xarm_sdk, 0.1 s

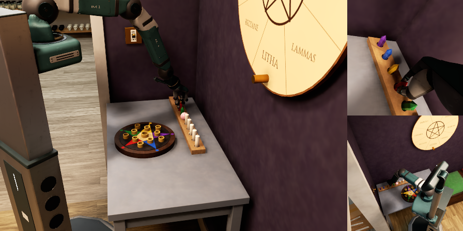R 673 -121 50, -4 -3 -100, 99 -17 -4, 2, tips 15 34 124, 16 59 126, 6 44 68. Base. Camera -519 -1061 782, 68 57 -46, 64 -77 1
arm.set_servo_cartesian([673.1, -121.2, 50.4, -177.8, 2.0, 80.5])
arm.set_gripper_position(22)
arm.move_thumb(14.7, 33.9, 124.1)
arm.move_index(15.6, 59.2, 125.5)
arm.move_middle(6.5, 43.6, 68.3)
base.move(0.0, 0.0, 0.0)

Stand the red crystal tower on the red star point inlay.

arm.set_servo_cartesian([673.1, -121.2, 50.6, -177.8, 2.0, 80.5])
arm.set_gripper_position(0)
arm.move_thumb(16.2, 50.2, 118.5)
arm.move_index(18.1, 43.1, 119.7)
arm.move_middle(6.5, 43.6, 65.8)
base.move(-0.3, 0.0, 0.0)
